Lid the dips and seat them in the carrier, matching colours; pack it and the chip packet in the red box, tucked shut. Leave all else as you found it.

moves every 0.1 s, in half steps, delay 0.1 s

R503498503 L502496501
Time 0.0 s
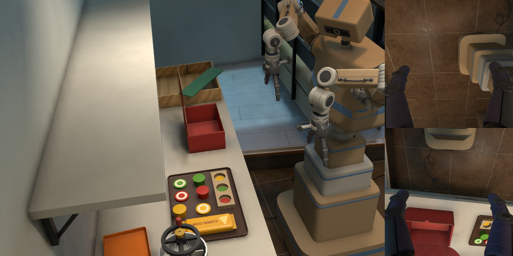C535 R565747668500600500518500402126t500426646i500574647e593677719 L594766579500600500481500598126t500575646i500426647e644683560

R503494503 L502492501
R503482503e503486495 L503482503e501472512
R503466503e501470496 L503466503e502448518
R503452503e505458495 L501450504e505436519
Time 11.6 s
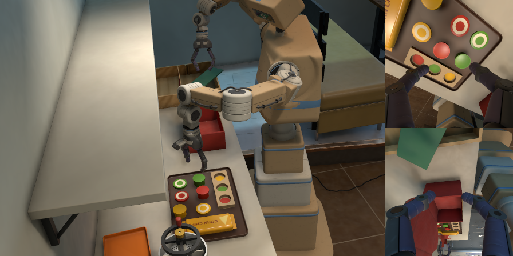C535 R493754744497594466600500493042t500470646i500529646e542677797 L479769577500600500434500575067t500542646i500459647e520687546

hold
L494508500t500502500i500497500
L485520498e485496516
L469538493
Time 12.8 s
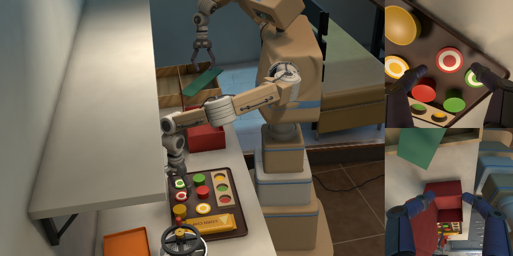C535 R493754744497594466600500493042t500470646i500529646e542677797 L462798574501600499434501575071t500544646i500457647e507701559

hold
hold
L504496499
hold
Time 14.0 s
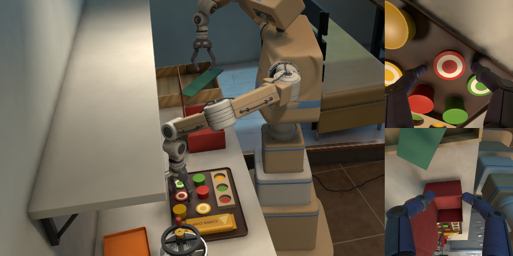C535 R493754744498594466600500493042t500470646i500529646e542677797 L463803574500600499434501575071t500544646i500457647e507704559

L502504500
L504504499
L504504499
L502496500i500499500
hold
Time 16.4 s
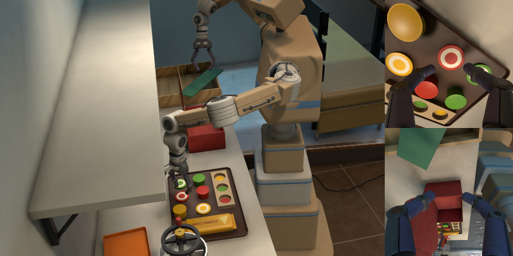C535 R493754744498594465600500493042t500470646i500529646e542677797 L467792571500600499429500571046t500532646i500469646e513697551

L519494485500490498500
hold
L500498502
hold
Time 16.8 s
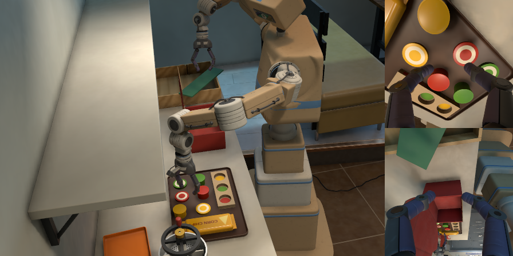C535 R492754744498594466600500493042t500470646i500529646e542677797 L470791568501600500424501565050t500533646i500467647e515697550

hold
L488500511500508500500t500508500i500492500
L474504521500514500500t500511500i500489500
L469506526500518500500
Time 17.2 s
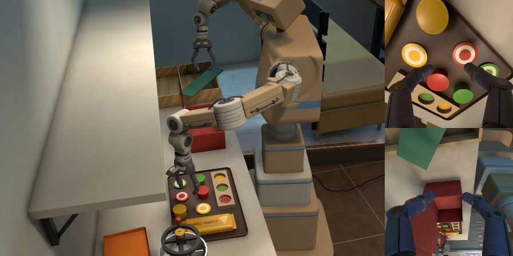C535 R493754744497594466600500493042t500470646i500529646e542677797 L468791570501600500427501568057t500537646i500464647e512697553

L471504524500518502500
L483500515
hold
hold
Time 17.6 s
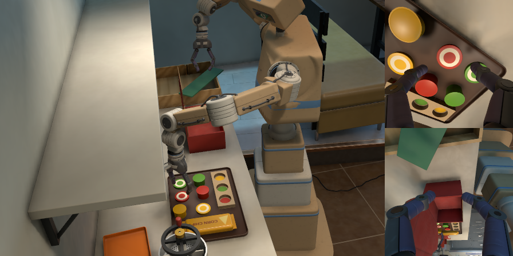C535 R492754744498594466600500493042t500470646i500529646e542677797 L463792574500600500434501575071t500544646i500457647e509698557

hold
L502512500
L502528500
L504540499
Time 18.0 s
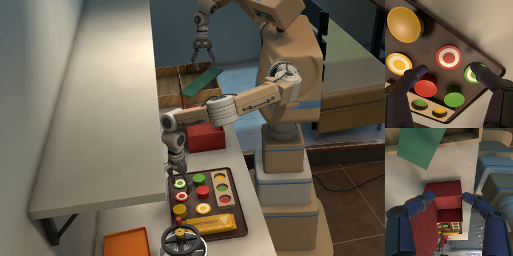C535 R493754744497594466600500493042t500470646i500529646e542677797 L463795574500600500434500575071t500544646i500456647e508700557

L504544499t500496500i500504500
L502536500i500505500
L502522500t500496500
Lt500495500i500505500
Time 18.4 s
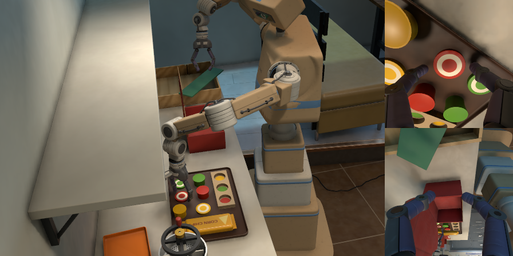C535 R493754744498594466600500493042t500470646i500529646e542677797 L463803573501600500434501575064t500541646i500460647e507705559

L502500501t500495500i500505500
L502500501t500495500i500505500
Lt500496500i500505500
Lt500499500i500502500
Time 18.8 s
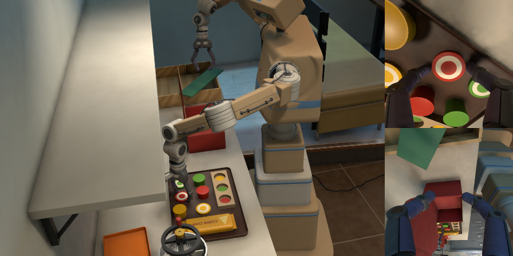C535 R493754744497594465600500493042t500470646i500529646e542677797 L463804573500600500434501575055t500535646i500463647e507705559

Lt500496499i500506499
L502498500
L502492500t500496499
L502480500
L504456499
L510436498500498500500
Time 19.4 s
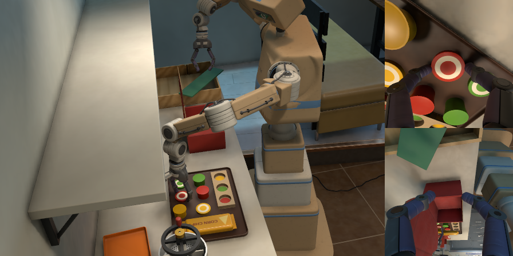C535 R492754744498594466600500493042t500470646i500529646e542677797 L463801573500600500434500575053t500534646i500464646e508702558

L529440483500488500500
L548456468500478500500
L547478466500476500500
L537494474500482498500
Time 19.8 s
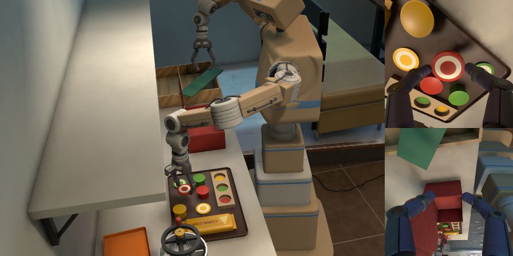C535 R493754744498594465600500493042t500470646i500529646e542677797 L469791569499600500426500567053t500534646i500464646e515698549

L519500487500490498500
hold
hold
hold
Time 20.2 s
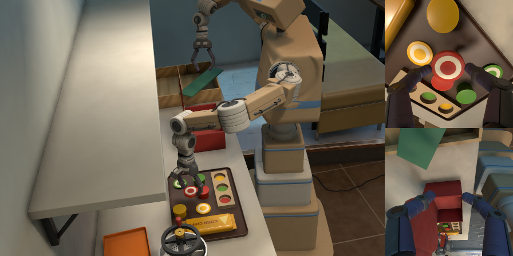C535 R493754744498594466600500493042t500470646i500529646e542677797 L472791566500600499422500562053t500534646i500464646e517698547

L516498508
L530502519
L542504529
L552506534
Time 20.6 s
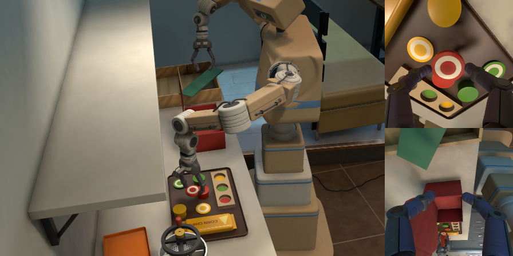C535 R493754744498594466600500493042t500470646i500529646e542677797 L476791569500600499422501562053t500534646i500464646e519698545

L542508527
L525512517
L512516507
L505516503
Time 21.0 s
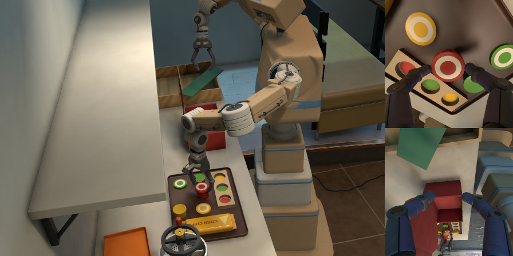C535 R493754744498594466600500493042t500470646i500529646e542677797 L484794574500600499422501562053t500534646i500464646e520700544

L502512500
L502508500t500498500i500504500
L504504499t500499500i500501500e496498507
Lt500501500i500499500
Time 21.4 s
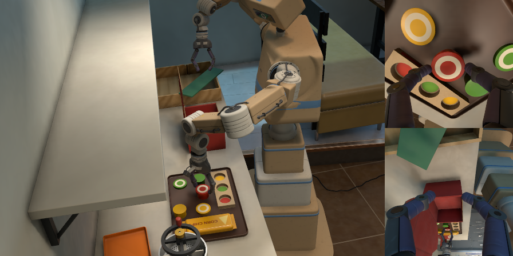C535 R493754744498594466600500493042t500470646i500529646e542677797 L484797574500600499422501562053t500534646i500464646e519701544

L502498501t500503500i500497500
hold
hold
Lt500502500i500500501
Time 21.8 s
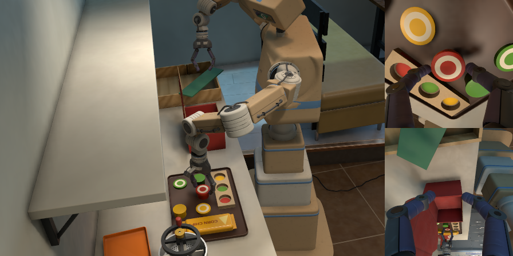C535 R493754744498594466600500493042t500470646i500529646e542678797 L484797574500600499422501562059t500537646i500462647e519701544

Li500500501
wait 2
L502490500
L504484499i500500499
L504482499
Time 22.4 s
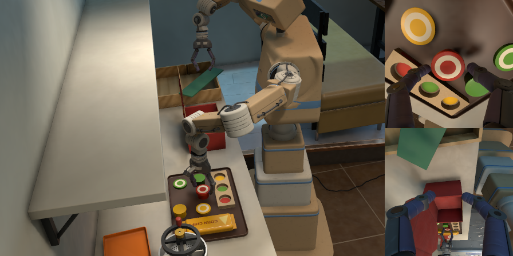C535 R493754744498594466600500493042t500470646i500529646e542678797 L484796574500600499422500562060t500538646i500462647e520700544

L504482499
hold
L502494500
hold
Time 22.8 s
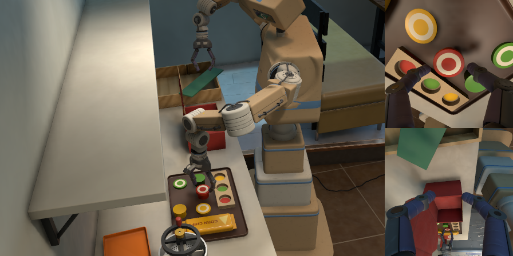C535 R493754744498594466600500493042t500470646i500529646e542678797 L484794574500600499422501562060t500538646i500462646e520699544

Lt500489500i500512500
Lt500497500i500505500
Lt500497500
Lt500495500i500505500
Lt500495500i500505500
